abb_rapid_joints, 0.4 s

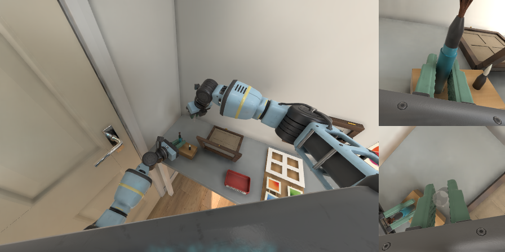R joints 87 24 -79 77 64 -70 -148, 624 -108 192, 40 16 -90, 35 -94 -1, 17. L joints 31 3 -28 73 81 -28 109, 560 -31 66, 61 -77 -18, -79 -62 2, 16. Torso joints 502. Base. Head -8 45. Camera 115 -11 630, 70 -10 -71, -14 -99 0
T_ROB_R: MoveAbsJ [87.4,24.3,-78.6,76.8,63.7,-70.4,-147.7], vmax, fine, tool0;
T_ROB_R: g_MoveTo 17.2;
T_ROB_L: MoveAbsJ [30.9,3.2,-28.0,72.7,81.3,-27.8,108.5], vmax, fine, tool0;
T_ROB_L: g_MoveTo 15.7;
Set_torso [502.0];
Set_base [0.0,0.0,0.0];
Set_head [-7.9,45.0];

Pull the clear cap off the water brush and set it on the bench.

T_ROB_R: MoveAbsJ [81.6,22.8,-81.5,66.5,60.9,-60.0,-151.0], vmax, fine, tool0;
T_ROB_R: g_MoveTo 0.0;
T_ROB_L: MoveAbsJ [31.0,3.2,-28.0,72.8,81.3,-27.8,108.6], vmax, fine, tool0;
T_ROB_L: g_MoveTo 8.4;
Set_base [-0.1,0.0,0.0];
